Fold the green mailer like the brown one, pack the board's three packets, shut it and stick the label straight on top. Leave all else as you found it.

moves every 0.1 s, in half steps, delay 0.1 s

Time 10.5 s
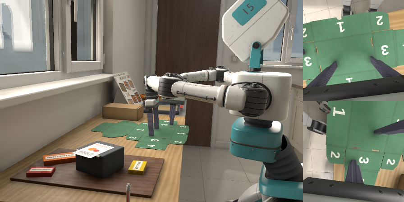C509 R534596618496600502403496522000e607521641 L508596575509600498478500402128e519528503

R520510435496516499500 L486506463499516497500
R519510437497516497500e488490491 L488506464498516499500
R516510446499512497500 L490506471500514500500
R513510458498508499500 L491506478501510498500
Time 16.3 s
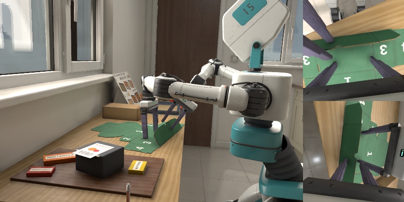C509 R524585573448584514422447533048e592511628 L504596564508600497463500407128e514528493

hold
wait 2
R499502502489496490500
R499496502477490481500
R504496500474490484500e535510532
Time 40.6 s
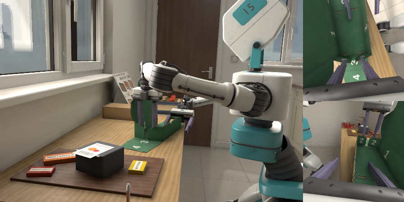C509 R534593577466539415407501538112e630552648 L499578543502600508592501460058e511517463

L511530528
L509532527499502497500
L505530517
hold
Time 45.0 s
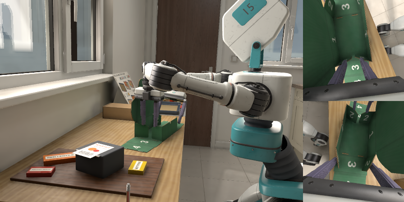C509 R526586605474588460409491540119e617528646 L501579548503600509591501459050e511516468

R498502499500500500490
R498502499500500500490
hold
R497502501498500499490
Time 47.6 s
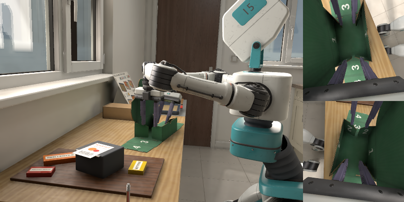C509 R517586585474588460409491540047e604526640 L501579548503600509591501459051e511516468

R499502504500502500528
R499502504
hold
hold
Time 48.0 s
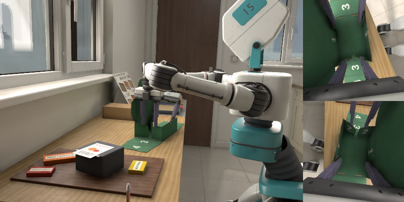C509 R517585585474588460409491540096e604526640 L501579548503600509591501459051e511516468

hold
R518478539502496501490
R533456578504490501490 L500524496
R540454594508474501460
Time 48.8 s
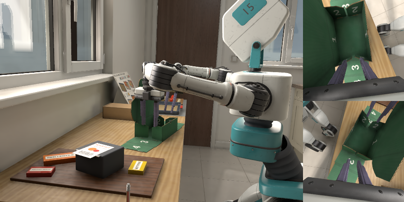C509 R528576609485592463401486506017e612523644 L501579548503600510591501459051e511516468

R526504563522442504500
R526512563522442504500
R525518560521444501500
R525526560521444501500
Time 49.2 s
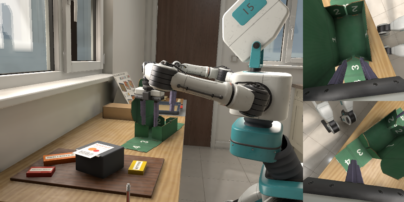C509 R534577623495597474409485462000e611522644 L501579548503599510591501459051e511516468

R523532558520442503500
R522538551522442504500
R517544540522444504500
R509556527520444503500e513508505
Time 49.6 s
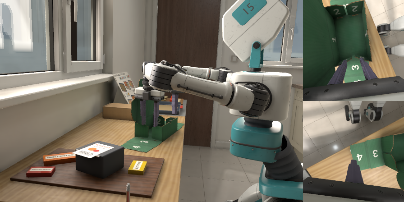C509 R539584634500599489434492425000e613524644 L501579548503600510591501459051e511516468

R503560514518446503500
R499540504512466502500
hold
hold
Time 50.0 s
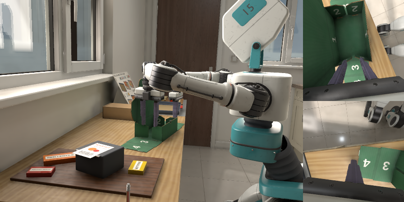C509 R540593637500600500460500408000e615526645 L501579548503599510591501459051e511517468

hold
hold
hold
R499500502
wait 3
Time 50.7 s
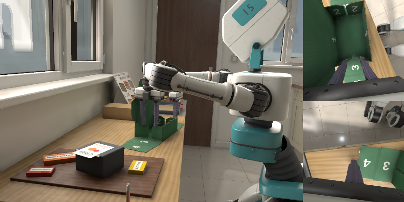C509 R540593637500600500460500408000e615526645 L501579548503600510591501459051e511517468

R499514497
R500524494
R498522493500502500500
R495512492
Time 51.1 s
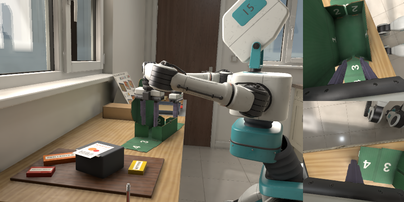C509 R540596636500600500460500409000e615527646 L501579548503600510591501459051e511517468

R494506487
R492504482
hold
R495502490
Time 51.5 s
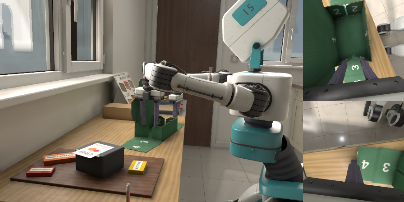C509 R540597635500600501458501409000e614527645 L501579548503600509591501459051e511517468

R493498489498498499500
R493490489
R493484489495498502500
R493484489489500507500
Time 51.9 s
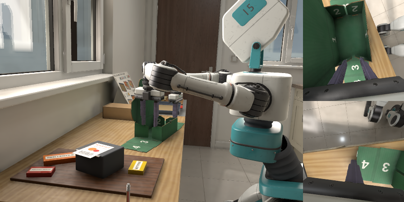C509 R540595634500600501459501409000e613527645 L501579548503600509591501459051e511517468

R493488489473498520500
R493492489460496534500
R493492489455496541500
R493492489459494542500
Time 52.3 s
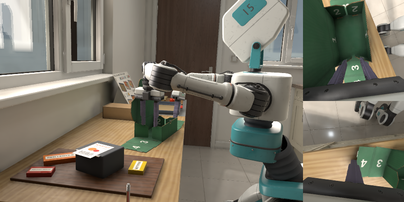C509 R539593633483597480462475411000e623530648 L501579548503600509591501459051e511517468

R492492486466492539500
R490490481476492531500
R488486474487494523500
R488482470498496516500
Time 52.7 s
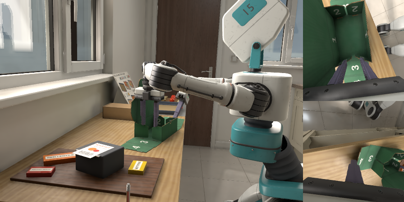C509 R538590631461583460476449418000e638536651 L501579548503600509591501459051e511517468

R487476472505500510500
R486468475505500504500
R486464480504500500500
R485462482507502498500e483476500 Le498508499
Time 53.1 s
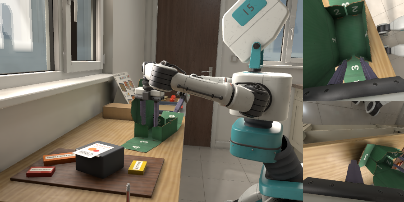C509 R536584626456581462479449416000e641535651 L501579548503600509591501459051e511517468

R480452467505502498500
R476442450
R473450441
R473460445500500500540
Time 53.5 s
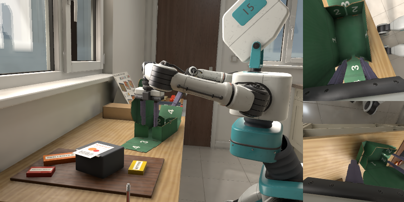C509 R532573618456583465478452415000e636531650 L501579548503600509591501459051e511517468

R483480466500498500540
R492494488498498499540
R498502499498500499540
R498502499500500500540
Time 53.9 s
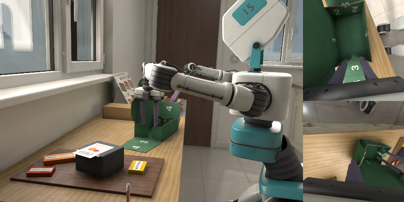C509 R529569612457583465478452415005e631528650 L501579548503600509591501459051e511517468

R498502499500500500540
hold
hold
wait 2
R487518459486496508500
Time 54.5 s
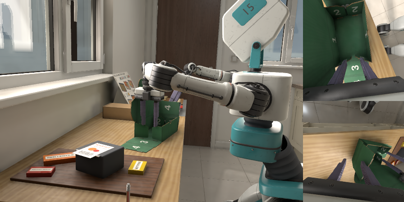C509 R529569612456583465478452415056e631528650 L501579548503600509591501459051e511517468

R477534419475492514500
R474538420471490515500 L501524496
R475530440476492512500
R482526457e488514498
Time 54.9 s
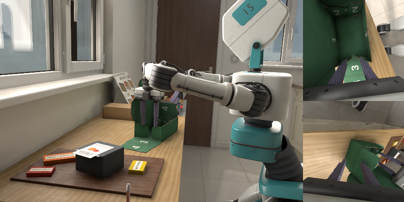C509 R526574599452573452486439422056e630534650 L501579548503600509591501459051e511517468

R484518462503500499500 L503524497
R487514472519504490500
R489512483529508485500
R490508492533512485500
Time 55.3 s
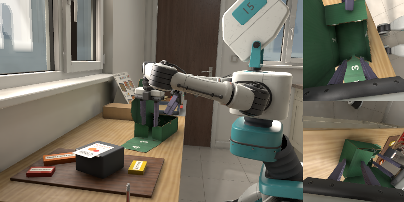C509 R523578592452573452486439422056e625534649 L502579548503600509591501459051e511516468

R493506495533512485500
R493506497533512485500
R493506497531512486500e444456473
R492506499531512486500e440454465
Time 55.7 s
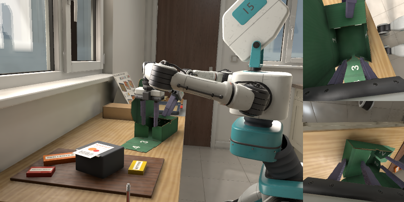C509 R521579590458587475473462411057e614526645 L502579548503600509591501459051e511516468

R494512500533512485500
R493516502532512484500
R490524503529510485496
R484530509522508487500 L501524496
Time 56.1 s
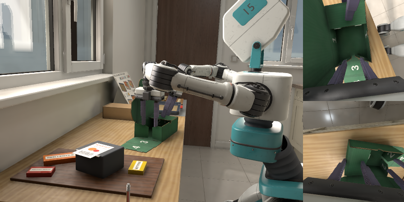C509 R521579590466594499463486408056e602517638 L502579548503600509591501459051e511517468

R479536516513506488489
R477546517501502485500
R473552516495500483495
R475550516493500485500
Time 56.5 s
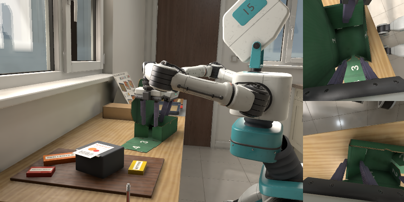C509 R518585592477597510459500409046e593517631 L502579548503600509591501459052e511517468

R480546514493500489495
R487530512498500495500
R495516509499500497485
R502506511
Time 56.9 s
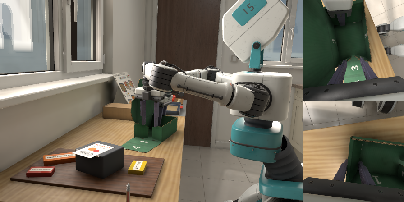C509 R514593595486599506459500409038e589522628 L502579548503600509591501459052e511517468

R502504511500502500490
R505504515502502501490
R506504517503500499490
R505506517503500497490
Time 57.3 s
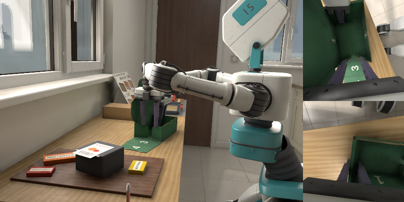C509 R515593597485599505459498409024e590522630 L502579548503600509591501459052e511517468

R503506514503502497490
R502506511505502498491
R503506510505502498492
R501506509503502497492
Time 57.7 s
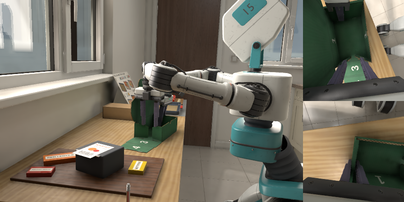C509 R515593597485599505459498409016e591522631 L502579548503600509591501459052e511517468

R502506507503502497493
R500506504503502499495
R500508504501502498495 L504518500500498500460
R499516504 L517492506510492497460
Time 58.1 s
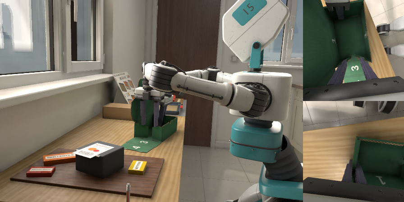C509 R516593598485599506459499409009e591522631 L502579548503600509591501459052e511517468

R499526504 L536462518524484494460
R499532504 L547456534540472489500
R500538504 L551470547552464485471
R500540504 L553486554557462485500
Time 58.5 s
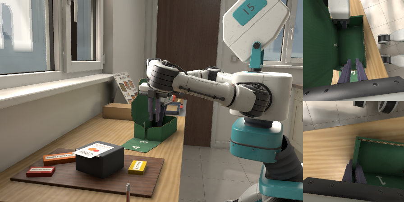C509 R516593598485599506459500409009e591522630 L509573552504596527596503471012e511517460

L555486563557462485500e507528441
L558490579552468487500e502522473
L558496592545476489500e494522517
L552504602533488493500e487520557
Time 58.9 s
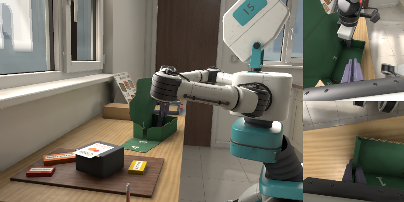C509 R515594598485599506459500409009e591523631 L521569565500577564600500499000e512523448

L545512604520496497500e486516582
L534520594511500500500
L521522576504500500500
L507516543
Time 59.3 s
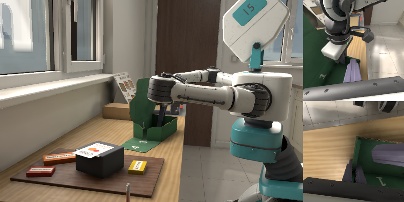C509 R515594598485599506459499409009e591523630 L532571586499565576600497504000e510526463

L499508515
L495504502
hold
hold
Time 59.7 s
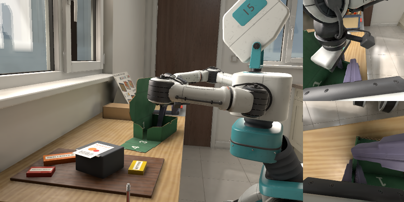C509 R515594598485599506459500409009e591523631 L533573591499564576600497504000e510528469

hold
L495504502
L495506502
L495506502
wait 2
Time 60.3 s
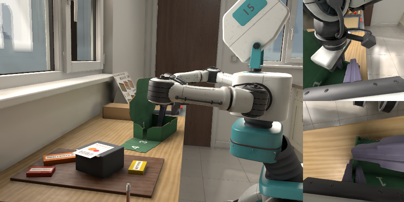C509 R515594598485599506459500409009e591523631 L533573592499564576600497504000e509528469

L493508502
L489516500500498500500
L490526498
L494534500
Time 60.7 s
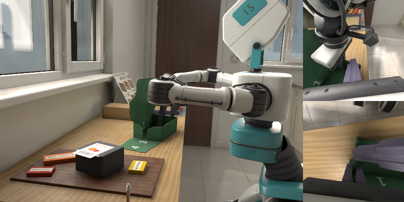C509 R515594598485599506459500409009e591523631 L532575591498564577600497505000e509529469

L494542498
L494552498496500499500
L494552498
hold
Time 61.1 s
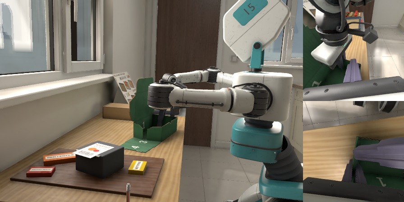C509 R515594598485599506459499409009e591523631 L532575591498560580600497504000e509532467

L494552498
hold
R497506503498500499500
hold
hold
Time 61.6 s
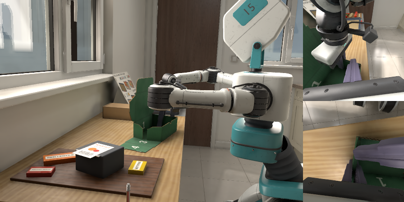C509 R515594598484599506459499409009e591523631 L532575591499560580600497504000e509533466

hold
R497504503
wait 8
R499510502501500498510
R501520503501500498506
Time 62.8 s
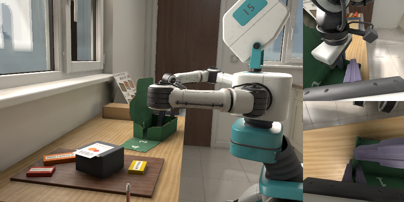C509 R515594598484599506459499409009e591523631 L532575591499560580600497504000e509533466

R503528503
hold
R499520504501502498500
hold
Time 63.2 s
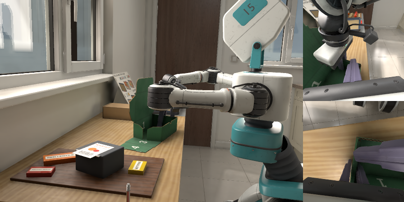C509 R516595598484599506459499409015e591524631 L532575591499560580600497504000e509533466

hold
R500520506501500498500
L494542498
L497520497
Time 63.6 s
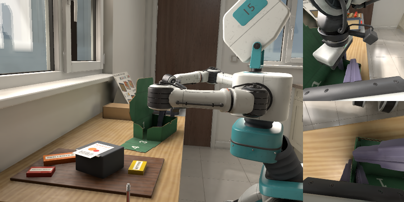C509 R516595598485599506459499409015e591524631 L532575591499560580600497504000e509533466

L488500474
L474486431
R500520506 L459474397493502502540
L446478388487506501500e521468392
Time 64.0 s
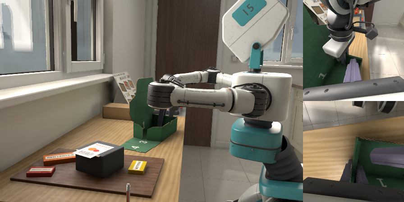C509 R516595598485599505459499409015e591524631 L528573581498564577600497505000e509530460

L433484394478514501500e523474415
L424484399469522503500
L420476406465532508500
L414464415468542516500
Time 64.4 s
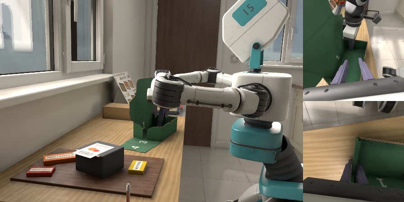C509 R516595598485599505459499409015e591524631 L513569558505576565600499493040e514526441

L408460427474544518500
L397460445481540516500
L391472466487530512500
L392490492493516508500
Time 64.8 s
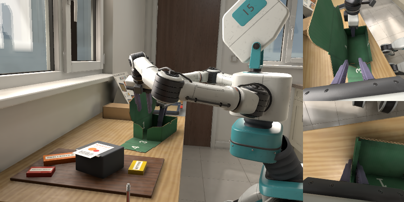C509 R516595598485599505459499409015e591524631 L493560544512586549593508464040e514522443

L427518503
L488548491e500512489
L538568472497500501500e509522446
L565574458e518530423
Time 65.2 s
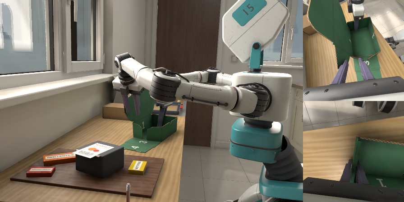C509 R516595598485599505459499409015e591524631 L484566542512588546591509459040e512522449

L561578463e522528429
L537586482
L515572501
L503538503
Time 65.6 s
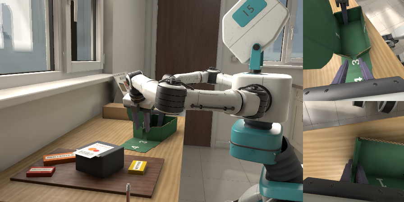C509 R516595598485599505459499409015e591524631 L494583536512588546591509459040e515529436

hold
hold
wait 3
L499500504
hold
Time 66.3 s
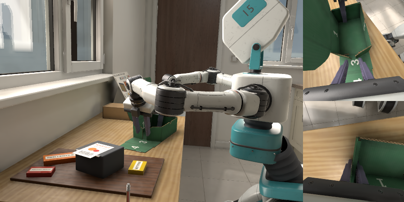C509 R516595598485599505459499409015e591524631 L495585536512588546591509459040e515530436

hold
hold
R502524505 L507504526500498500500
R502526505 L519506552
L527506565
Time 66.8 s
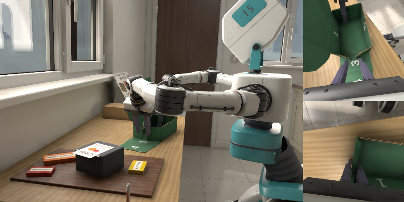C509 R516595598485599505459499409015e591524631 L495585538512588546591509460040e515530437

L526504567
L527502570
L527502565502500501540
L516502542502500501540
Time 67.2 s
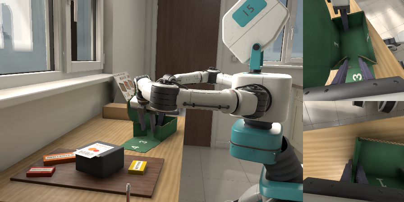C509 R516595598485599505459499409015e591524631 L501586552512588546591509460040e511530449

L505502515500500500540
L497502501501500498540
L494502498501500498532
hold
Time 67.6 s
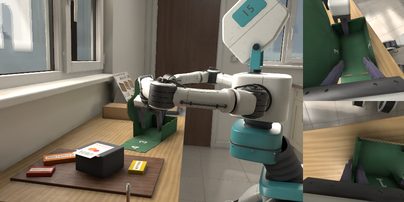C509 R516595598485599505459498409015e591524631 L504586557512588546591509460080e510530453

hold
hold
hold
hold
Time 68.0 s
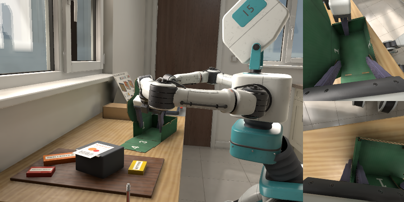C509 R516595598485599505459498409015e591524631 L504586557512588546591509460097e510530453

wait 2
R503526503 L482476461499502502490
L465454423497508503490e515478444
R505526504 L458454407495526507460
L460468413491544512460
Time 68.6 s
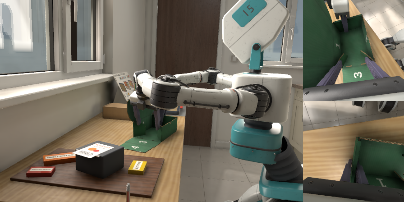C509 R516595598485599506459499409015e591524631 L499579546512589545589510455087e512528446

L465482423487554517460
L468490431487556517460
L471500436487558517460
L470506438489558517466
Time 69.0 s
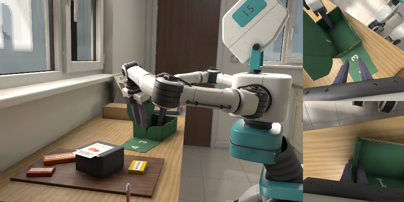C509 R516595598484599505459498409015e591524631 L492575530517593532563515424024e513526442

L471512440489556519500
L472518438487556519500
L473526441487558519500e503496493
L473532445487558517500
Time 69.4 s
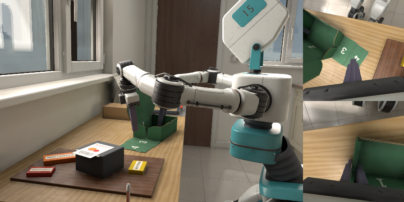C509 R516595598484599505459498409015e591524631 L486578516514597517523514404000e514526441

L477538453487556517500
L480546461489556517500
L486556474489558517500
L492560486489554517500
